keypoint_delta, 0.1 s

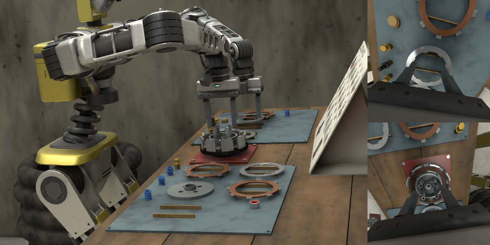R 66 380 1643, 0 100 0, -98 0 20, 57. L 161 428 1919, 1 100 0, 96 -1 -30, 64. Base. Camera 471, -2 22 98, 99 10 0

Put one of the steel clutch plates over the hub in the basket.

R503478480499500500499500501 L491478472505501498493501502 B500500500
